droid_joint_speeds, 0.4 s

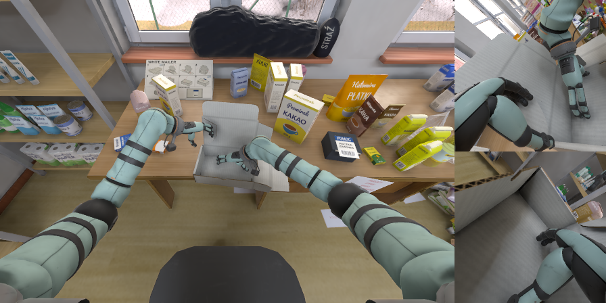R joints 46 22 -50 69 80 -57 -26, 505 -21 761, 10 -1 -100, 25 97 1, 81, tips 16 -27 93, 17 104 94, 2 104 94. L joints 37 22 -15 87 83 -80 -13, 543 95 901, 12 -21 -97, -48 84 -25, 62, tips 13 -2 104, 18 -77 105, 4 -75 105. Torso joints 278. Base. Head 0 48. Camera 110 0 1398, 60 0 -80, 0 -100 0

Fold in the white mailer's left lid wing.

[0.00, 0.00, 0.00, 0.00, 0.00, 0.00, 0.00, 0.00, 0.000, 0.004, 0.003, 0.002, -0.002, 0.001, -0.001, -0.002, 0.000, 0.11, -0.06, -0.01, -0.18, -0.03, 0.05, -0.06, 0.20, 0.000, 0.000, 0.000, 0.000, 0.000, 0.000, 0.000, -0.007, 0.001, 0.000, 0.000, 0.000, 0.000, 0.00, 0.00]
